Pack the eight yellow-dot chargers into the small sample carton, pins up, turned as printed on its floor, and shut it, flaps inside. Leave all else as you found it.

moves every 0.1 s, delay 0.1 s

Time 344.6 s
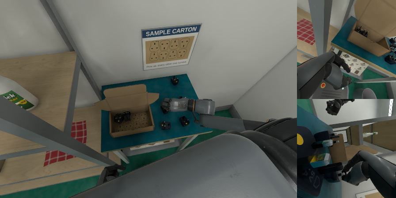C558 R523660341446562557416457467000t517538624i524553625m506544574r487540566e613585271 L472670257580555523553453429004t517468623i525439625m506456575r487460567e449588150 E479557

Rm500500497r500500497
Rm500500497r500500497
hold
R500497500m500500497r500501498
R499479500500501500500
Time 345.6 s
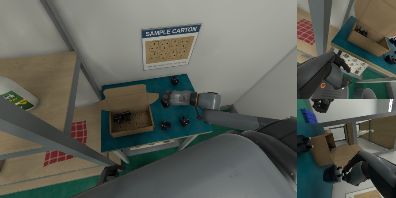C558 R520638339453564561412457478000t516538624i524552625m506544567r487541561e619576260 L472670257580555523553453429004t517468623i525439625m506456575r487460567e449588150 E479557

R463497470497515499500
R452502483498514499500
R446505494498512499500
R445506498497510499500
R446506499497510499500
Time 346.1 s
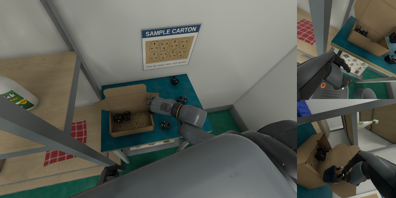C558 R497638328471568567409458502000t516538624i524552625m506544567r487541561e597606239 L472670257580555523553453429004t517468623i525439625m506456575r487460567e449588150 E479557

R450505499497510499500
R468502499
R487500499499502500500
hold
hold
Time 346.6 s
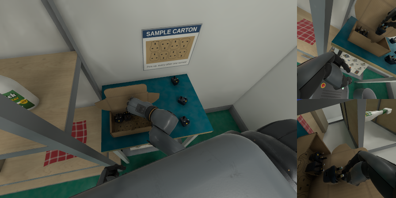C558 R480640328479571568409460514000t516538624i524552625m506544567r487541561e577616233 L473670257580555523553453429004t517468623i525439625m506456575r487460567e450588150 E479557

hold
hold
hold
hold
R501515501
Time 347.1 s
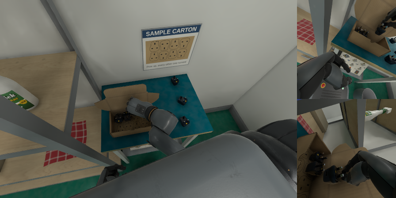C558 R480640328479571567409460514000t516538624i524552625m506544567r487541561e577616233 L472670257580555523553453429004t517468623i525439625m506456575r487460567e449588150 E479557

R501529502
R501534503
R500531504
R499525504
R499519503
